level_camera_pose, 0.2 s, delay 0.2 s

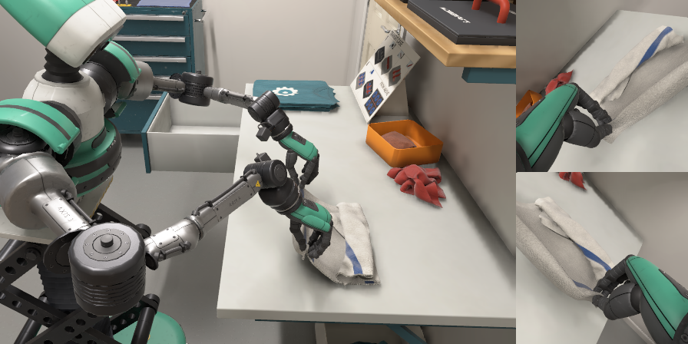R 119 621 743, -1 100 1, 98 1 21, 0, tips 16 38 124, 21 54 126, 5 50 126, -12 47 121, -28 49 109. L 124 618 990, 1 100 0, -98 1 20, 0, tips 16 -36 124, 21 -51 126, 9 -51 125, -13 -47 122, -27 -49 109. Base. Camera 1520, 1 51 86, 100 -2 0
R530655436499600501598501521000t500500500i500500500m500500500r500500500l500500500 L531655498501600500402501520000t500500500i500500500m500500500r500500500l500500500 B500500500

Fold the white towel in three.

R533633435498600501596501527000t505542476i498473487m500485492 L534632497500600501403500526000t506457475i497526487m496513493
